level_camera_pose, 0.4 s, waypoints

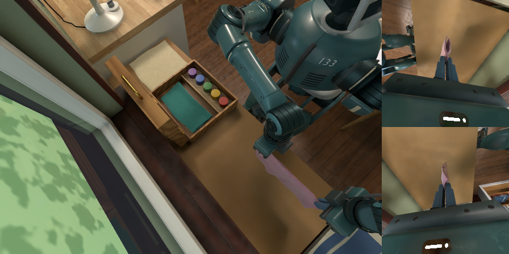R 185 613 141, 8 99 -10, 76 0 65, 5. L 310 612 -21, -8 99 10, -77 0 -63, 5. Base. Camera 829, -10 93 34, 99 10 0
R546653285508599490576500565005 L578653245492599510423500437005 B500500500

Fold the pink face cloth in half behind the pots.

R546653285508599490576500565004 L578653245492599510423500437004 B500438500
